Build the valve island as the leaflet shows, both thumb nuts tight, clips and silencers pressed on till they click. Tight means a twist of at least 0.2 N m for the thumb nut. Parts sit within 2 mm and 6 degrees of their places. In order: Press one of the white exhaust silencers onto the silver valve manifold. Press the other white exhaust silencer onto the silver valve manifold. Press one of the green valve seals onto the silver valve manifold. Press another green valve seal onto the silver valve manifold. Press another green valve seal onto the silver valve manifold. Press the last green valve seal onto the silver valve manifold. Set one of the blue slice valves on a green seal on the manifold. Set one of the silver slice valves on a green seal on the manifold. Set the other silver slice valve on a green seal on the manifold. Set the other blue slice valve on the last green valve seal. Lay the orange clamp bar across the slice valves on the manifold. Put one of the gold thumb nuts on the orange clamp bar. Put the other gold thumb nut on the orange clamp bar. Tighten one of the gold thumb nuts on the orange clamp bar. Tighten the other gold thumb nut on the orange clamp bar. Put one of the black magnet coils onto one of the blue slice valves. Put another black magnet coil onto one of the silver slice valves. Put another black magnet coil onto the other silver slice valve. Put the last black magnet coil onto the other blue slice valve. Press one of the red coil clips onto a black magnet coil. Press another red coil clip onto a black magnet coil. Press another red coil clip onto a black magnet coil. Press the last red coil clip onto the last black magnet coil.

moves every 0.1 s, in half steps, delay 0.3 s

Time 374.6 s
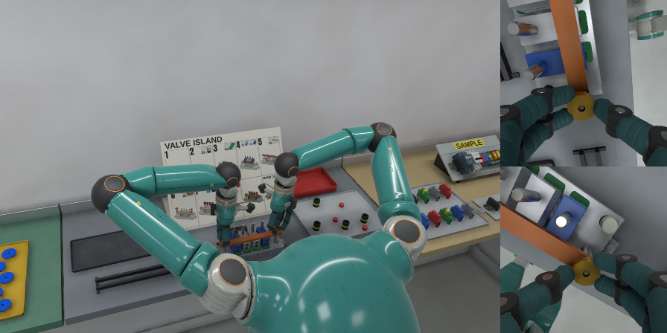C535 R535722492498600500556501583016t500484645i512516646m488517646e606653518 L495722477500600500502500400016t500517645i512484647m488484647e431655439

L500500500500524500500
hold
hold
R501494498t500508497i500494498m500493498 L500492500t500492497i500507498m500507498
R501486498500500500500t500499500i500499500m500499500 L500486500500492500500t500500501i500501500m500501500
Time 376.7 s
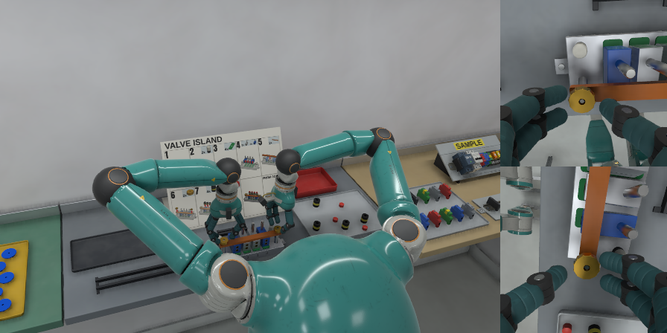C535 R535719492499600500440500580029t500477645i512522646m488522647e606659520 L495720477500600500593500536028t500523646i512478647m488478647e434647437

R499500502500382500500 L497500501500382500500
R501500503500382500500e498518504 L498500499500382500500e507484495
R499500502500382500500 L498500499500384500500
R499500502502382501500 L498500499500382500500e512478495
R497502501502382501500 L498506499499382502500
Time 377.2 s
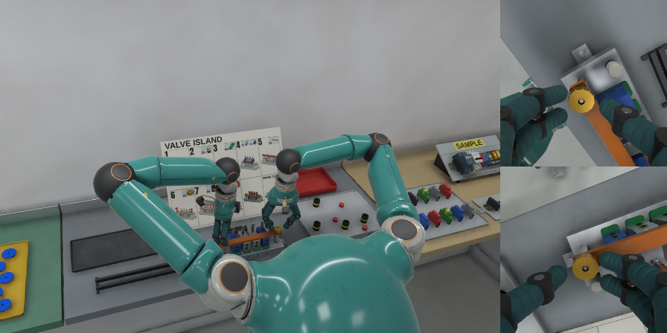C535 R535719492499600500401499483029t500477645i512522646m488522647e606665521 L495719478501600500511500599028t500523646i512478647m488478647e435644436

R499500502500382500500 L498510499500382500500
R500500500500382500500e495516502 L499516497500382500500e510486498
R498500499502382501500 L498512499500392500500e512484499
R498500499502382501500 L501506498500432500500e509490500
R498500499500382500500 L500502500500474500500
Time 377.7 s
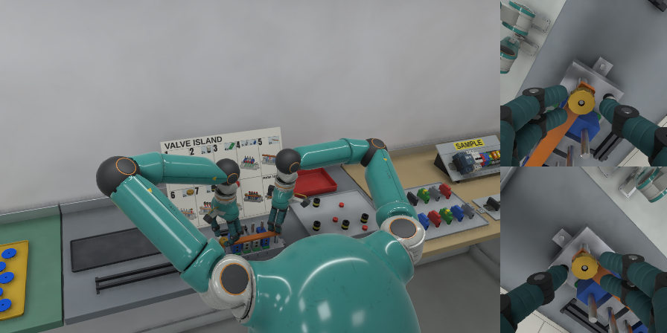C535 R535719492499600500470499405029t500477645i512522646m488522647e605670522 L494721477500600500417500555028t500523646i512478647m488478647e437639435

R498506499500382500500
R498510499502382501500e495520502
R498514499502382501500e493522501
R499514497500390500500e493522501
R499508497500432500500e497512501
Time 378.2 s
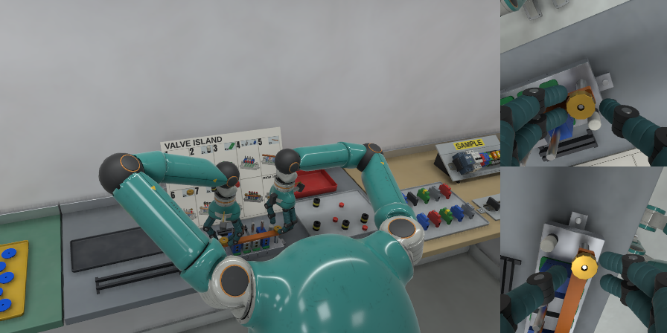C535 R535720492499600500571501430029t500477645i512522646m488522647e603675523 L494722477500600501400500505028t500523646i512478647m488478647e439637435

R500504500500474500500
hold
hold
Rt500503500i500496500m500495500 Lt500495500i500504500m500505500
Rt500504500i500495500 Li500505500
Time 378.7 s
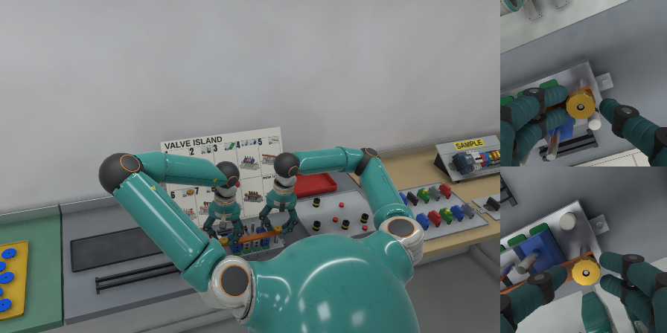C535 R534722492499600500600501498029t500477645i512522646m488522647e602679523 L494722477500600501400500506028t500523646i512478647m488478647e439637435

Rt500504500m500495500 Lt500494500i500505500m500506500
Rt500504500i500495500m500495500 Lt500494500i500505500m500506500
Rt500504500i500501500m500495500 Lt500498499i500501499m500502499
Rt500501500i500499499m500499499 Lt500493497i500505498m500505498
Rt500506498i500494498m500495498 Lt500487494i500510496m500510496
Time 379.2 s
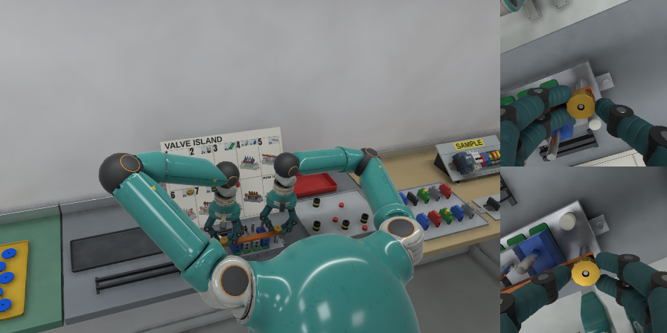C535 R535722492499600500600501497021t500480645i512518647m488518647e602679523 L494722477500600501400500506019t500518646i512481647m488482647e439637435

Rt500511496i500489497m500490496 Lt500484493i500513496m500513495
R500500500500508500500t500510496i500491497m500491497 Li500512496
R499498502500550500500t500511496i500490497m500490497 Li500512496
R499498502500592500500
R501498503501614498500
R501498503500618500500t500512495i500490497m500489496e504480497
R501500503500618500500t500514494i500489496m500488495
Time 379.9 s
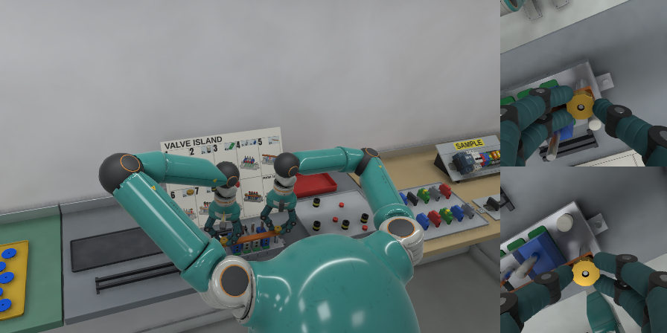C535 R535722492499600500598501482017t500483645i512517646m488516647e602679523 L494722477500600501400500506016t500516645i512483646m488484646e439637435

R502500501500618500500t500515494i500488496m500487495 L500500500500508500500
R502498501500618500500e505480498 L500500500500548500500
R502498501500618500500 L502500501500592500500
R503498499500618500500 L502500501500614500500
R503498499500618500500 L502500501500618500500e493514505
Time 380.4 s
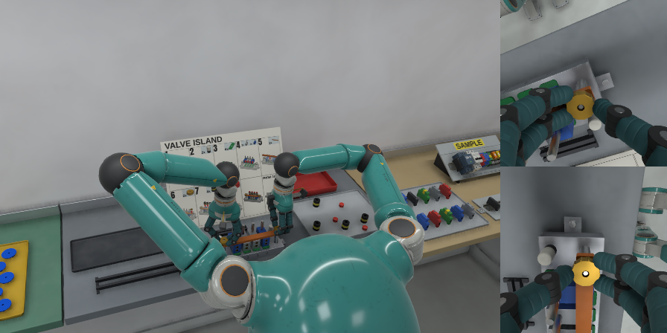C535 R535723493499600500531500405016t500483645i512516646m488516647e603675523 L494722477500600501400500508016t500516645i512483646m488484646e439637435

R503498499500618500500 L502500501500618500500
R503498499500618500500e504476496 L502500501500618500500
R501498498500618500500 L502500501500618500500
R502498496500618500500 L503500499500618500500e495514506
R502498496499616502500 L501500498500616500500
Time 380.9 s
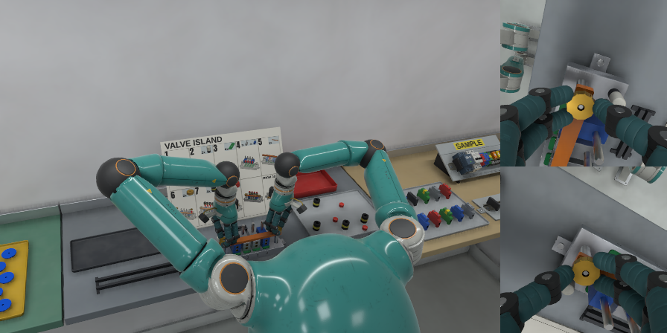C535 R535722493499600500429500429016t500483645i512516647m488516647e605670522 L494722478500600500452500588016t500516645i512483646m488484646e436641436

R499498497500618500500 L501500498500618500500
R499498497498618499500 L501500498500618500500e494514504
R499498497500618500500e502476496 L501500498500618500500
R499498497500618500500 L501500498500618500500
R499498497500618500500 L501500498501618498500e495514502
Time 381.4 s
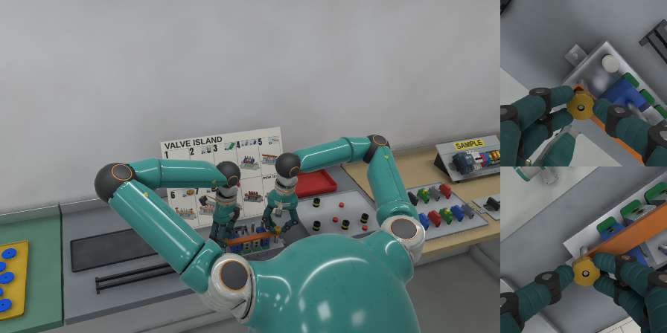C535 R535722492499600501405499531016t500483645i512516647m488516647e605665521 L495723478500600500556500583016t500516645i512483646m488484646e434646438

R498498499500618500500 L499500497501618498500
R498498499500616500500e501478494 L499500497500616500500
R496498498500618500500 L498500499500618500500
R498498499500610500500 L498500499500618500500e497508501
R498498499499570502500 L498500499500618500500
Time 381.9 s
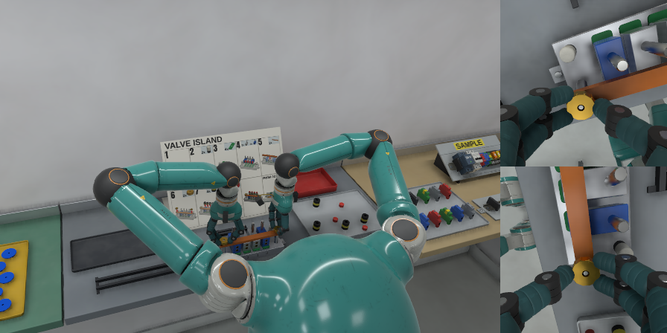C535 R535723492499600500484499599016t500483645i512516647m488516647e605660520 L495723477500600500599500488016t500516645i512483646m488484646e433650439

R498498499499526502500 L498500499500618500500
L497500501498618499500e495514502
L499500502498618499500
L499500502501618498500
L499500502501610498500e497510501
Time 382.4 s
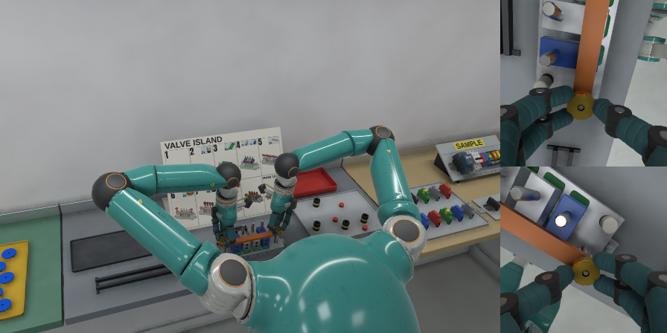C535 R535723492499600500556501583016t500483645i512516647m488516647e605657519 L495723477499600500534500406016t500516645i512483646m488484646e431654439

L500500500500570500500
hold
L502500501500504500500
hold
Rt500511496i500490497m500490497 L500498500t500488495i500509497m500509497
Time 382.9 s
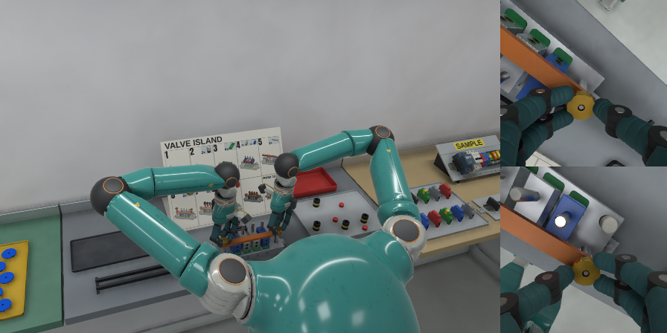C535 R535723492499600500556501583016t500483645i512516647m488516647e605656519 L494723477500600500444500417016t500517645i512483646m488484646e430656439

R500492500500500500500t500504499i500497499m500497499 L500492500t500496499i500503499m500503499
R500486500t500499500i500501500m500501500 L502486501500492500500t500501500i500499500m500499500
R498486499500502500500t500498500i500502500m500502500 L503484499500452500500t500502500i500498500m500498500
Rt500497500i500503500m500503500 L503484499500408500500t500502500i500497500m500497500
Rt500495500i500505500m500505500 L501494498500386500500t500504500i500496500m500495500e504482493
R502502501 L500500500500384500500t500504500
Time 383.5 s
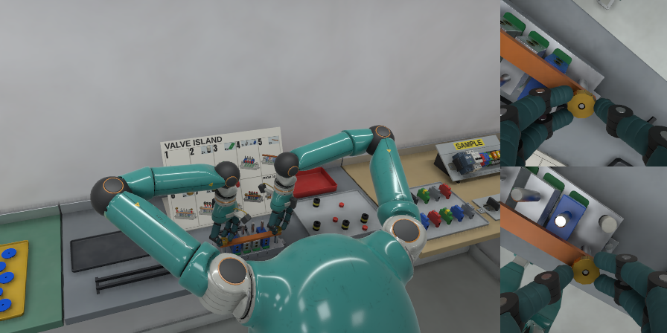C535 R535721492499600500556501583018t500482646i512518647m488517647e605656519 L494722477500600500444500417018t500518646i512483646m488483647e430656439

L502500501500382500500i500498500m500497500e508482497
R500500500500492500500 L502498501500382500500t500502500
R500496500500450500500t500499500e500500500 L502500501499382502500i500499500
R502492501500406500500 L502500501500382500500
R503494499500386500500 L501500503500382500500e506482496
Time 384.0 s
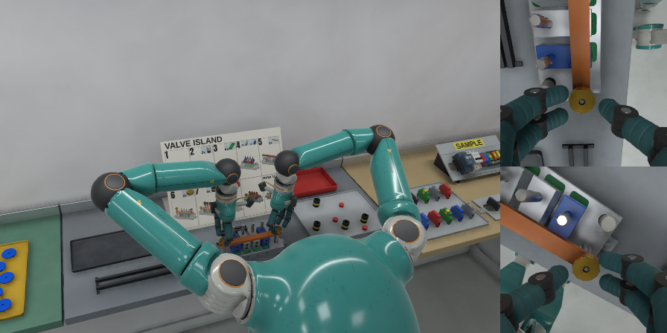C535 R535721492499600500557501582028t500477645i512522647m488522647e606656519 L495720477500600500538500408027t500523646i512479646m488478646e432652438

R503500499500382500500 L499500502500382500500
R502500501502382501500 L499500502500384500500
R502500501500384500500 L499500502500384500500e505484494
R501500503500384500500e499516506 L499500502500382500500
R501500503500382500500 L499500502500382500500
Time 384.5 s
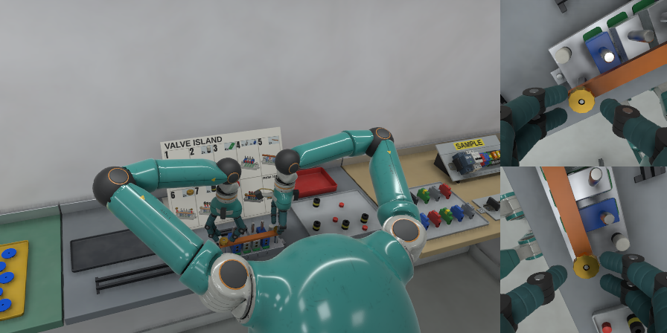C535 R535719492499600500480500598029t500477645i512523647m488522647e606659520 L495719477500600500600500492029t500524646i512478646m488478647e433648438

R501498503500382500500 L499500502499382502500
R502502501500382500500 L499500502499382502500e510482498
R499500502500382500500 L498500499500382500500
R499500502500382500500e496516503 L498498499500382500500e509480491
R499500502500382500500 L498500499500384500500
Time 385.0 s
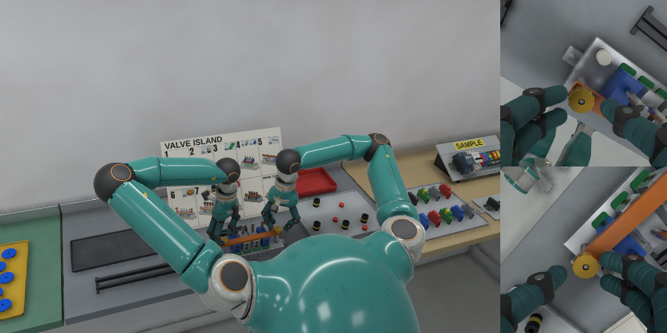C535 R535719492499600500404499528029t500477645i512523647m488522647e605665521 L495720478500600500553500585029t500524646i512478646m488478647e435644437

R499500502500382500500 L498500499499384502500
R497500501500382500500 L498506499500382500500e511482496
R497500501502382501500 L498510499500382500500
R498500499502382501500e493512501 L499514497500382500500
R498502499500382500500 L499514497499390502500
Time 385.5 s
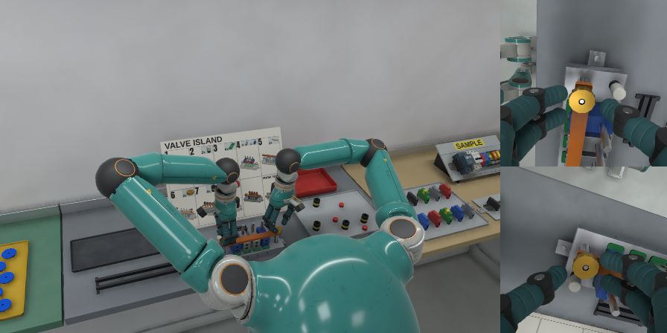C535 R535719493499600500432499427029t500477645i512523647m488522647e604670522 L494720477500600500448500586029t500524646i512478646m488478647e437640435

R498500499500384500500 L498508499499432502500
R500500500500384500500 L500502500500476500500
R498506499500382500500e496506500
R498512499502382501500e501488498 Le504494497
R498514499502382501500e498500499
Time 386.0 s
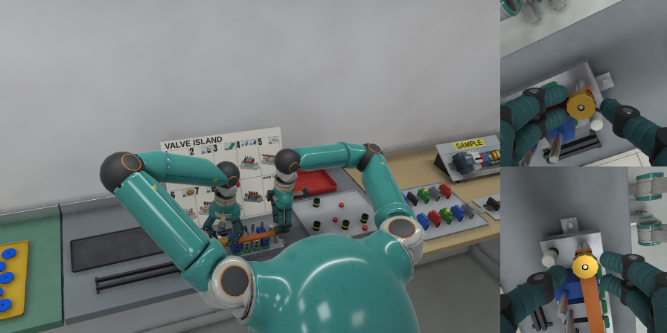C535 R535719492499600500534500406029t500477645i512523647m488522647e603675523 L494723477500600500400500508029t500524646i512478646m488478647e440636435

R499512497500390500500e497514501
R501508498500430500500
R500502500500474500500
hold
R500500500
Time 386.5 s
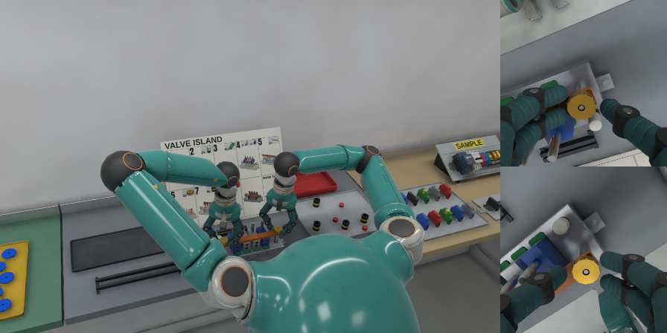C535 R534722492499600500599501486029t500477645i512523647m488522647e602677523 L494722477500600500400500506029t500524646i512478646m488478647e440635435

Rt500504500i500495499m500494499 Lt500496500i500504500m500504500
Ri500494499 Lt500495500m500505500
Rt500505500m500494500 Lt500495500i500505500m500505500
Rt500505500i500495500m500495500 Lt500495500i500505500m500505500
Rt500505500i500501500m500501500 Lt500495500i500505500m500501500
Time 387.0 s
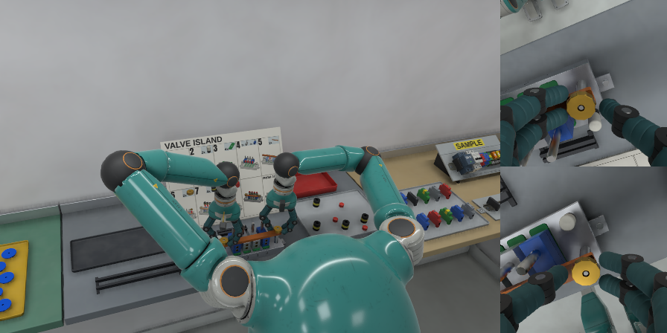C535 R534722492499600500600501497025t500478645i512520647m488520647e602678523 L494723477500600500400500506025t500522646i512479646m488479647e440635435

Rt500503499i500498500m500497499 Lt500496499i500502499m500503499
Rt500509496i500493497m500492497 Lt500491496i500506497m500507497
Rt500514494i500488496m500487495 Lt500485493i500511495m500512495
R500500500500508500500t500514494i500488496m500487495 Lt500485493i500512495m500513495
R500500500500548500500t500515494i500488496m500486495 Lt500485494i500512496
R500498500500590500500 Li500512496
R500498500500610500500
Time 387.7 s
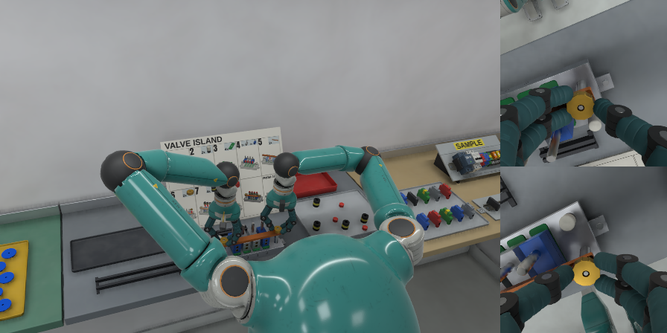C535 R534722492499600500600501497017t500483645i512517646m488517646e602678523 L494723477500600500400500506016t500517645i512483646m488483646e440635435

R499500502500612500500m500487496e505478498
R502498501500614500500
R502498501500614500500 L500498500500508500500e495508502
R502500501500614500500 L502498501500546500500e482526505
R502500501500614500500 L501498503501588498500
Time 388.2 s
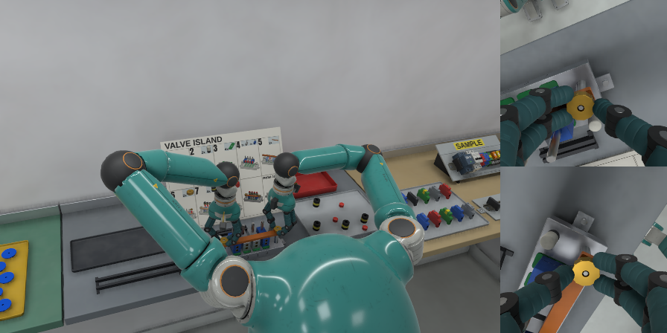C535 R535723492499600500570501429016t500483645i512516646m488516646e603675523 L494723477500600500400500506016t500516645i512483646m488483646e440635435

R501498498500614500500 L501498503501610498500
R501498498500614500500 L502498501502614501500e491516505
R501500498500614500500 L502498501502614501500
R501500498500614500500e504480496 L502498501500614500500e494512504
R501498498500614500500 L502498501500614500500
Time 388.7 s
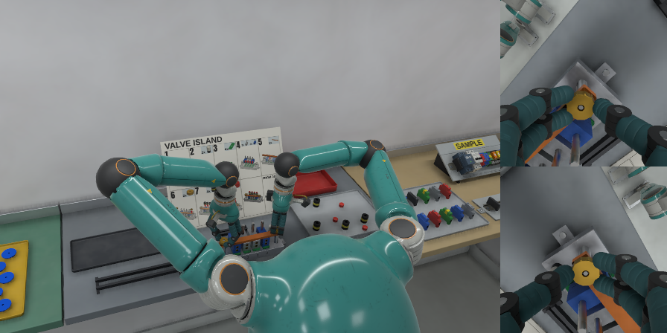C535 R535722493499600500471500404016t500483645i512516646m488516647e604671522 L494723477501600500418500557016t500516645i512483646m488484646e437641436

R501498498500614500500 L502498501500614500500
R501500498500614500500e504480496 L503498499500614500500e496512504
R499500497499616502500 L503498499500614500500
R499498497500616500500 L501498498500614500500
R499498497500614500500 L501498498500614500500e495512502
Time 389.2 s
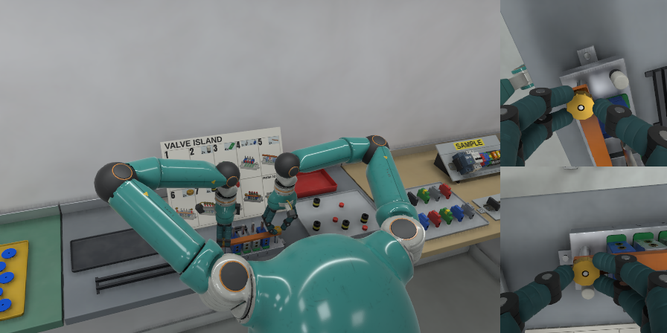C535 R535722492499600500402499478016t500483645i512516646m488516647e605666522 L495723478500600500510500599016t500517645i512483646m488483646e435645437

R499498497500614500500e501478494 L501498498500616500500
R499498497499614502500 L501498498500614500500
R499498497499614502500 L501498498500614500500e493510501
R498500499500616500500 L499498497500614500500
R496498498498616499500e499476493 L499498497500616500500
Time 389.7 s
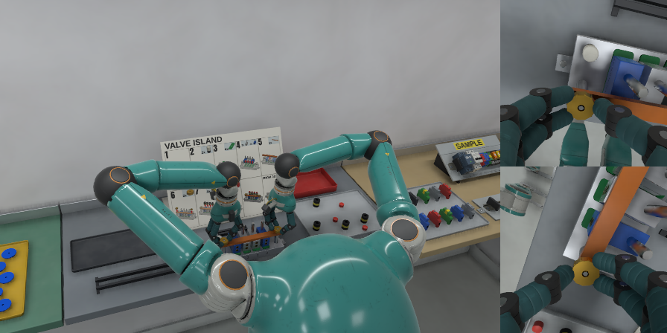C535 R535723492499600501434499575016t500483645i512516646m488516647e605661520 L495723477500600500592500539016t500517645i512483646m488484646e433649438

R496498498498606499500 L499498497500614500500
R498498499500568500500 L498498499500614500500e494510499
L498498499500614500500
L498498499500614500500
L498498499500614500500e494512499
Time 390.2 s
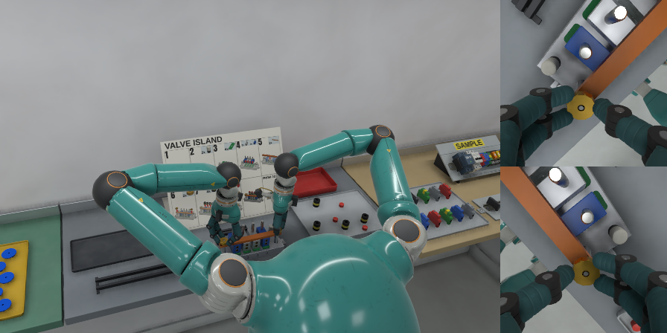C535 R535723492499600500531500595016t500483645i512516646m488516647e605655518 L495723477500600500579500439016t500517645i512483646m488484646e432653439

L497498501500614500500
L497498501500606500500e496506498
L499498502500568500500
L500498500500526500500
hold
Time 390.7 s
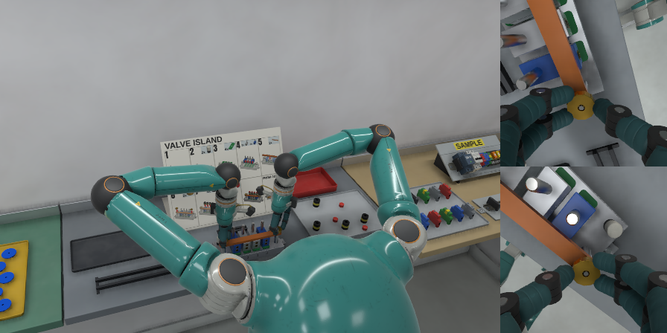C535 R535723492499600500542500591016t500483645i512516646m488516647e605655518 L494723477499600501485500401016t500517645i512484646m488484646e430656439

hold
R499492497503500499500t500511496i500492497m500489496 L500492500504500497500t500488495i500509497m500508497
R499488497505502498500t500504499i500497499m500496499 L500486500506492496500t500496498i500503499m500503499
R499488497t500499500i500501500m500501500 L501484498508454497500t500501500i500499500m500499500
R500492500503500499500t500498500i500502500m500502500 L503486499507414499500t500502500i500498500m500498500
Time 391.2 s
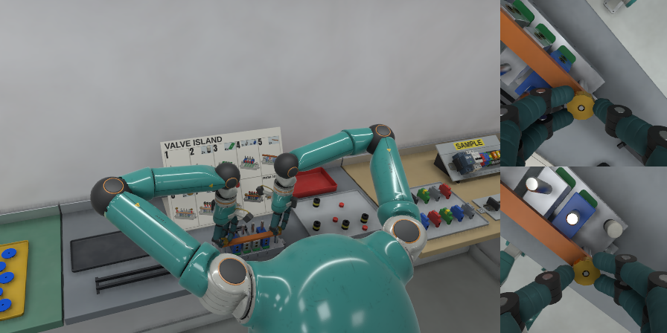C535 R535723492499600500542500591016t500483645i512516646m488516647e605655518 L494723477500600500456500410016t500517645i512483646m488484646e430657439

Rt500495500i500504500m500503499 L503496499504394500500t500504500i500495500m500495500e508482502
Rt500494500i500505500m500506500 L502500501500390500500t500506500i500495500m500495500
R500500500i500504500 L502500501500390500500m500496500e513480509
R501500498500494500500 L502502501500388500500
R501496498503460499500m500501499 L502498501500388500500
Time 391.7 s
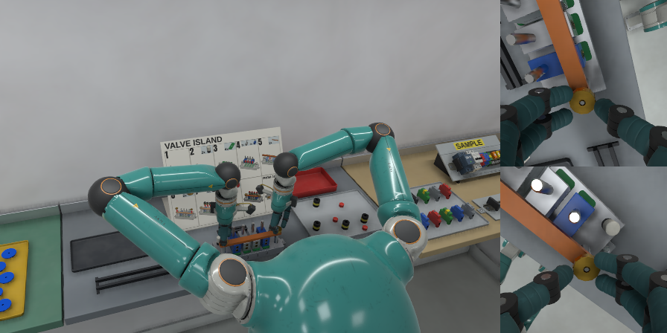C535 R535721492500600503542497591020t500481645i512518646m488519647e604653518 L495720477499600506509506401020t500519645i512482646m488482646e430654437

R503494499505426498500 L502498501500388500500e513484509
R503496499504410500500e505508503 L501500503500388500500i500499500
R502498501502406501500 L501500503500388500500
R502500501500406500500 L501500503500390500500
R502504501500406500500 L499502502500390500500e510488503
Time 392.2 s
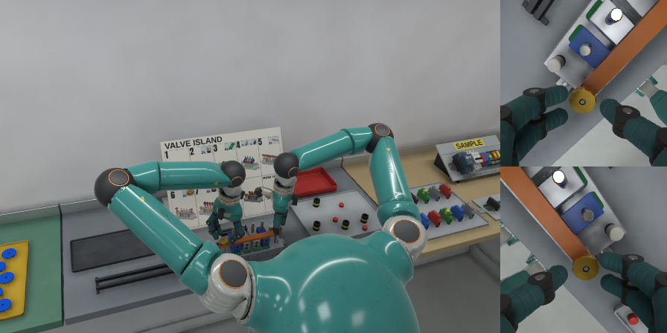C535 R535720491500600505515495599028t500477645i512522646m488523647e604654518 L495720477495600503590506457028t500523645i512478646m488478646e434650440

R502512501502406501500 L498500504500390500500
R502520501500412500500e510522507 L499498502500390500500e505484494
R502516501500444500500 L497500501500388500500
L497500501500388500500
L497500501500390500500e501488489
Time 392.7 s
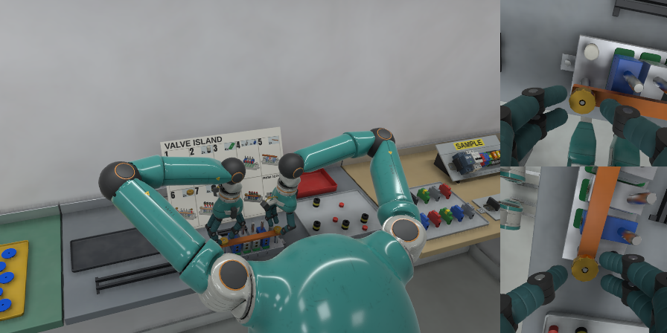C535 R535721492494600505434493575029t500477645i512522646m488523646e607660520 L495720478495600497583506555028t500523645i512477646m488478646e436646441

L497500501500390500500
L497506501500390500500
L496512498500390500500e500490487
L496512498500390500500e501486485
L498512499500398500500e501490489
